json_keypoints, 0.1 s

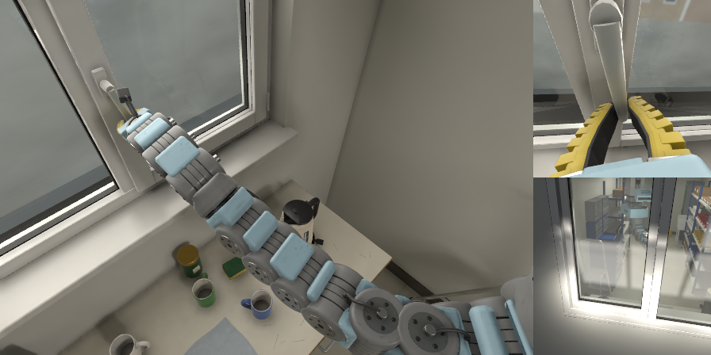R 970 -286 1517, 73 -55 -41, -46 -84 30, 14. Base. Camera 469 224 2040, 17 -63 -76, -96 -28 2
{"arm": {"points": [882.0, -220.9, 1566.0, 977.5, -272.0, 1511.4, 961.7, -300.8, 1521.7]}, "base": [0.0, 0.0, 0.000]}

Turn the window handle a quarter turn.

{"arm": {"points": [873.4, -239.7, 1571.4, 961.5, -304.6, 1520.3, 949.7, -324.9, 1532.8]}, "base": [0.0, 0.0, -0.001]}
